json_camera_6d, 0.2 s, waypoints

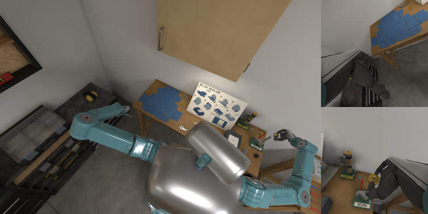R 826 204 1028, -35 23 91, 72 -56 42, 16, tips 18 25 107, 17 67 108, 6 45 63. L -255 79 1096, -6 70 71, -11 70 -70, 96, tips 15 12 123, 21 -106 124, 4 -106 125. Base. Camera 1149, 4 -57 -82
{"right": {"position": [0.826, 0.204, 1.028], "rotation": [-0.602, -0.798, -0.024, 0.719, -0.555, 0.418], "gripper": 0.016, "thumb": [0.018, 0.025, 0.107], "index": [0.017, 0.067, 0.108], "middle": [0.006, 0.045, 0.063]}, "left": {"position": [-0.255, 0.079, 1.096], "rotation": [0.992, 0.120, -0.029, -0.106, 0.705, -0.701], "gripper": 0.096, "thumb": [0.015, 0.012, 0.123], "index": [0.021, -0.106, 0.124], "middle": [0.004, -0.106, 0.125]}, "base": [0.000, 0.000, 0.000]}

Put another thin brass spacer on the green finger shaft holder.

{"right": {"position": [0.847, 0.216, 1.037], "rotation": [-0.603, -0.797, -0.018, 0.721, -0.555, 0.414], "gripper": 0.001, "thumb": [0.018, 0.031, 0.104], "index": [0.019, 0.058, 0.104], "middle": [0.007, 0.044, 0.063]}, "left": {"position": [-0.255, 0.079, 1.096], "rotation": [0.992, 0.120, -0.029, -0.106, 0.705, -0.701], "gripper": 0.096, "thumb": [0.015, 0.012, 0.123], "index": [0.021, -0.106, 0.124], "middle": [0.004, -0.106, 0.125]}, "base": [0.000, 0.000, 0.000]}
